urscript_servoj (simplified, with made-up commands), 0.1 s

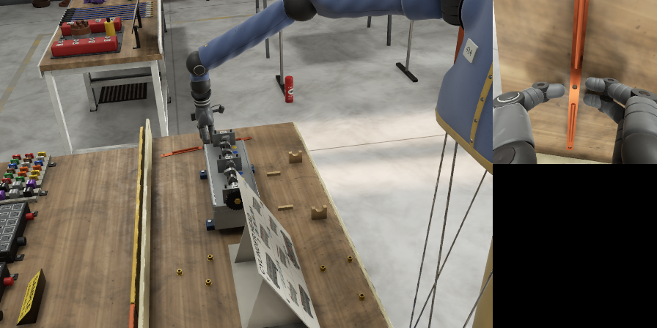R joints 76 56 -113 49 -58 15 -10, 764 -813 9, 0 0 -100, -15 99 0, 30, tips 0 -27 159, 15 26 160, -15 25 160. Torso joints 891. Base. Camera 873 1090 1081, -12 -84 -52, -98 17 -5
servoj([1.3248, 0.9723, -1.9662, 0.8480, -1.0095, 0.2617, -0.1692])
rq_move(204)
set_thumb([0.000, -0.027, 0.159])
set_index([0.015, 0.026, 0.160])
set_middle([-0.015, 0.025, 0.160])
set_torso([0.891])
set_base([0.000, 0.000, 0.0000])

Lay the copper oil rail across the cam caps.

servoj([1.3210, 0.9698, -1.9657, 0.8440, -1.0069, 0.2629, -0.1696])
set_base([0.000, 0.000, 0.0002])
